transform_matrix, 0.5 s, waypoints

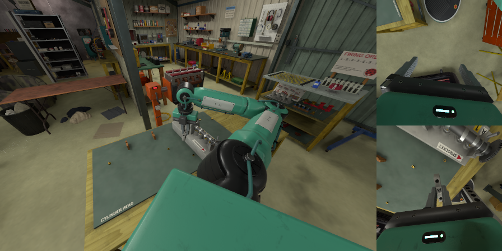R 299 -512 243, 1 1 -100, -99 -12 -1, 13. L 377 296 574, -1 0 -100, -57 82 0, 110. Base. Head -66 38. Camera 88 -80 664, 32 -71 -62, -91 -41 0
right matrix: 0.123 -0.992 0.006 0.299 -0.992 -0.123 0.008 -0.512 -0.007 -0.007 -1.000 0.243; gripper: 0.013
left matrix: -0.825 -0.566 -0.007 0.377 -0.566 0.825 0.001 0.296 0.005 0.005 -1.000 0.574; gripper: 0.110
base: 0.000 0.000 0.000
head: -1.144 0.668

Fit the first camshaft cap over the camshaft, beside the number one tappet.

right matrix: -0.480 -0.877 0.000 0.170 -0.877 0.480 0.002 -0.605 -0.002 0.001 -1.000 0.232; gripper: 0.000
left matrix: -0.825 -0.566 -0.007 0.378 -0.566 0.825 0.001 0.297 0.005 0.005 -1.000 0.573
head: -1.142 0.668
